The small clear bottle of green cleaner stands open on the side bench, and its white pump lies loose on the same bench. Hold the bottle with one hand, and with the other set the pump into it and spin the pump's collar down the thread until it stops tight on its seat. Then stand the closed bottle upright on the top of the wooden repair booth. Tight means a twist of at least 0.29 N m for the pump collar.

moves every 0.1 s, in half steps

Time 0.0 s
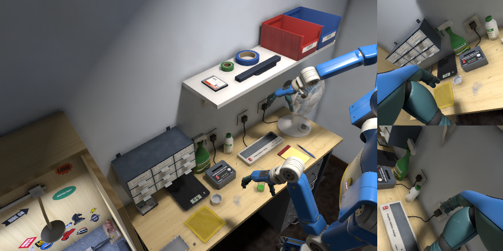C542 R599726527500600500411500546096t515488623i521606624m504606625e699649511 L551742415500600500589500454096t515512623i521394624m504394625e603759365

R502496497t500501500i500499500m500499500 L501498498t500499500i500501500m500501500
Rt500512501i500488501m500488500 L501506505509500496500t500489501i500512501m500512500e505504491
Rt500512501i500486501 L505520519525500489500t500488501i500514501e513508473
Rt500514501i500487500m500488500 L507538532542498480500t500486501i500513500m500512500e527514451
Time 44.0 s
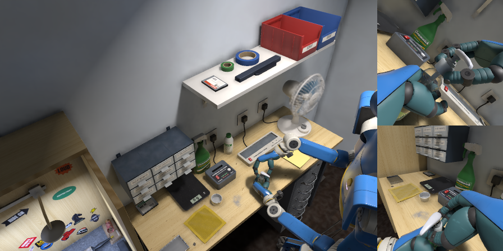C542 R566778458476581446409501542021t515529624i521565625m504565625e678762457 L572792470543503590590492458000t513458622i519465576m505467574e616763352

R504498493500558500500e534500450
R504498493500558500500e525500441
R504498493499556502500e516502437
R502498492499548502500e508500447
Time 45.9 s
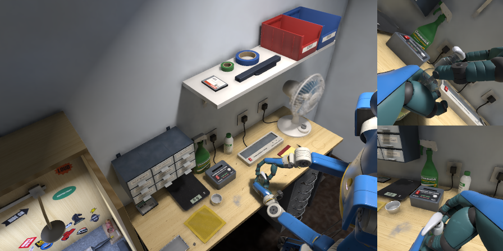C542 R566778457450580467447501585038t515520625i521573625m504574625e684762440 L572792470543503590590492458000t513458622i519465576m505467574e616763352

R506486501e502500517
R513466505e505500540
R516450509506488497500e502498584
R511446509518468492500e488492616
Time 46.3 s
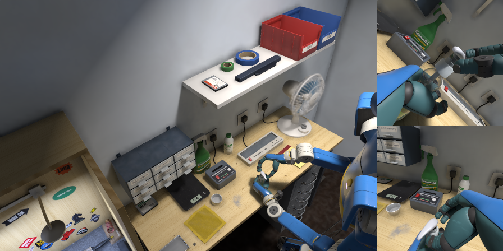C542 R568771459453582467442499581038t515520625i521573625m504574625e685762448 L572792470543503590590492458000t513458622i519465576m505467574e616763352

R502456504531446486500e472484634
R490470497541428482500
R483480493546418481500
R484486491547416479500
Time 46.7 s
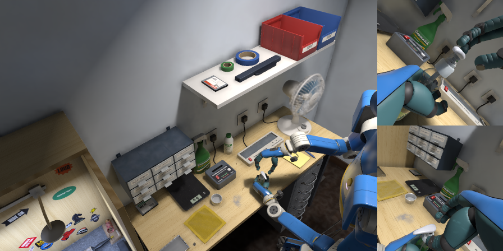C542 R567766459479595476409490541039t515520625i521573625m504574625e676756476 L572792470543503590590492458000t513458622i519465576m505467574e616763352

R485488489546416481500
R486486487544414484500
R490490489535410488500
R495492493523406493500
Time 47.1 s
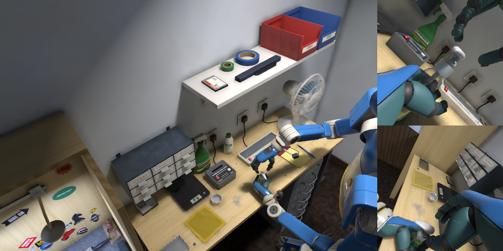C542 R566765458498600498402498478039t515520625i521573625m504574625e662744497 L572792470543503590590492458000t513458622i519465576m505467574e616763352

R498496496511404497500
R500498496504402500500e465446544
R499498497500402500500
R499498495498400499500
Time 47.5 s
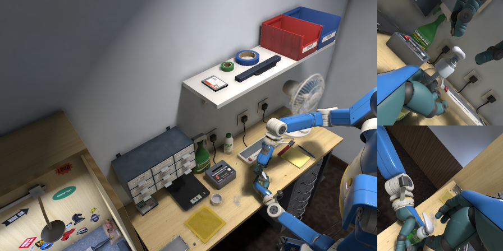C542 R565765458499600501438501421039t515520625i521573625m504574625e654732508 L572792470543503590590492458000t513458622i519465576m505467574e616763352

R498496496500402500500
R500496493500400500500
R501496494500400500500
R501498494500402500500
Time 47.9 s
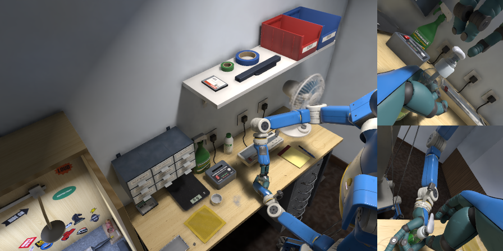C542 R565765458499600501495500400039t515520625i521573625m504574625e639726508 L572792470543503590590492458000t513458622i519465576m505467574e616763352

R502498497500402500500
R501496498503402499500
R499496497503402499500e416452477
R500498496502402501500e418424487
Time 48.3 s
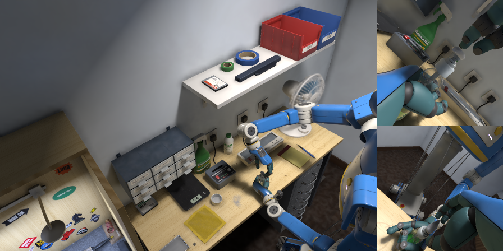C542 R565765457499600500560501420039t515520625i521573625m504574625e623719504 L572792470543503590590492458000t513458622i519465576m505467574e616763352

R502506497502402501500e420412486
R501516498503404499500e425412477
R501528498501418498500e441440470
R501540498500444500500e465480473
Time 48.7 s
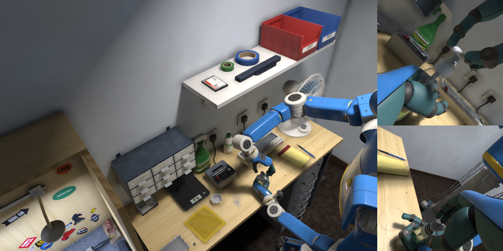C542 R565769457499600500598501479039t515520625i521573625m504574625e608703500 L572792470543503590590492458000t513458622i519465576m505467574e616763352

R503546499500470500500
R503540499
R503526499
hold
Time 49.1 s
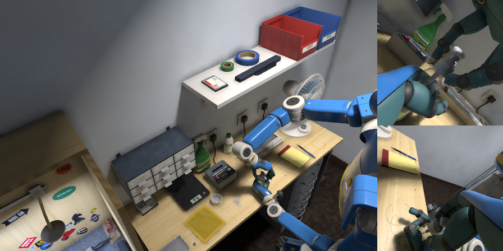C542 R565777457499600500599501487039t515520625i521573625m504574625e606705496 L572792470543503590590492458000t513458622i519465576m505467574e616763351

R501500498
hold
hold
Rt500507500i500495500m500495500
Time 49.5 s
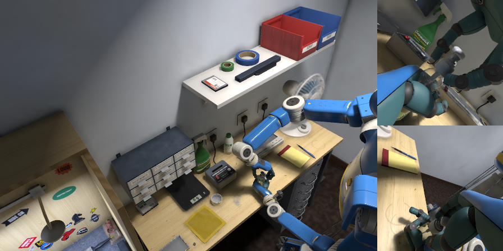C542 R565777457499600500599501487038t515520625i521573625m504574625e606705496 L572792470543503590590492458000t513458622i519465576m505467574e616763351

hold
Rt500506500i500495500m500495500
Rt500505500i500495500m500495500
Rt500505500i500494500m500495500
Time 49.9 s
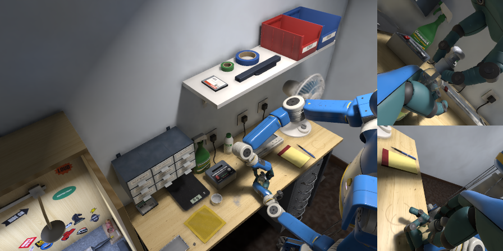C542 R565777457499600500599501487025t515527625i521568626m504567625e606705496 L572792470543503590590492458000t513458622i519465576m505467574e616763351

Rt500505500i500499500m500495500
Rt500501499i500498499m500499500
Rt501513496i499490497m500497498
Rt502524491i499482494m500493496
Rt502524492
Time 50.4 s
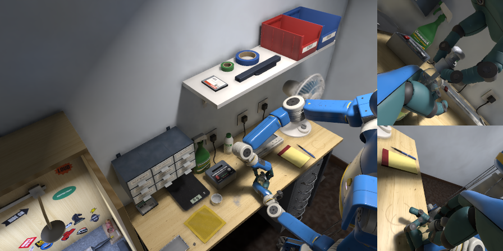C542 R565777457499600500599501487020t515530624i521566625m504565625e606706496 L572792470543503590590492458000t513458622i519465576m505467574e616763352

Ri499482495m500493498
Rt502524492
Rt503524491i499482494
Rt503525491m501492497
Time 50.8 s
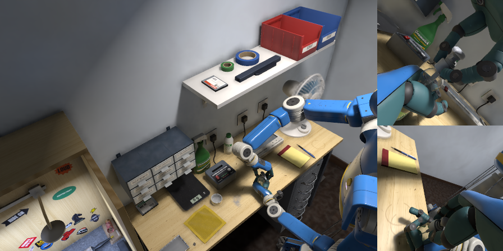C542 R565777457499600500599501487020t515530624i521566626m503564625e606706496 L572792470543503590590492458000t513458622i519465576m505467574e616763352

Rt503525490i499481493
Rt503526490
Rt503527490i499480493e497492501
Rt503528489e493480500
